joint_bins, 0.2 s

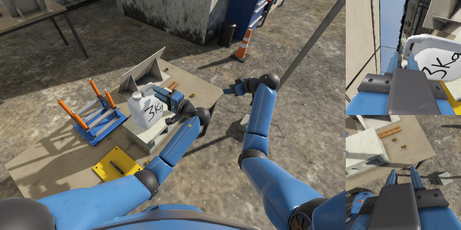R joints 18 31 88 32 -88 -50, 695 -295 319, 57 37 -73, 61 -79 7, 38. L joints -41 24 84 -89 -93 -17, 593 68 403, 61 79 -3, 0 -4 -100, 28. Torso joints 714. Base. Head 0 54. Camera 103 0 910, 58 0 -81, 0 -100 0

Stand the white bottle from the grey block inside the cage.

128 128 128 128 128 128 103 126 125 123 125 129 132 76 128 128 128 128 128 128
